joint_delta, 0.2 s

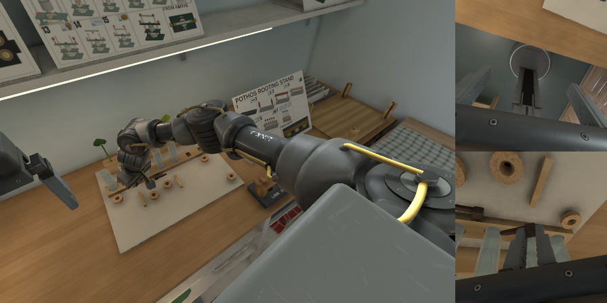R joints 74 7 -99 49 -50 -13 107, 702 -92 952, 36 14 -92, -38 93 -1, 14. L joints 145 12 -113 121 -51 41 -157, 380 77 1348, 0 0 -100, 0 -100 0, 110. Torso joints 919. Base. Head -40 46. Camera 112 -50 1616, 53 -45 -72, -64 -77 0

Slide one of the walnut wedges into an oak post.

R521610505653489497480486 L501500500500500501500500
